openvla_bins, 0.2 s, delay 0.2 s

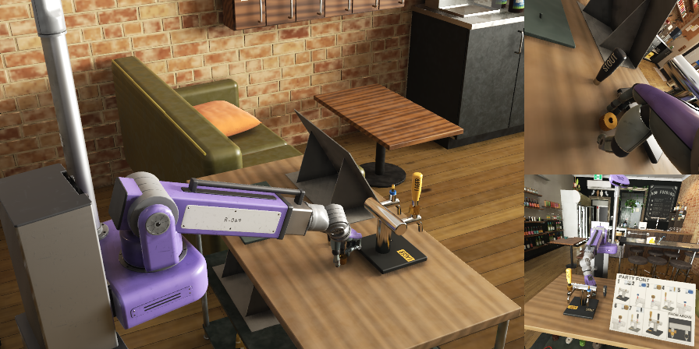R 238 249 1866, 4 89 46, 46 -42 78, 46, tips 15 17 122, 24 78 123, 7 78 123, -9 31 78, -18 33 70. Base. Camera 1886, -4 -89 -46

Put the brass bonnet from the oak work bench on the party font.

128 128 128 128 128 128 51 128 133 128 128 125 128 128 125 128 128 128 128 128 128 128 128 128 128
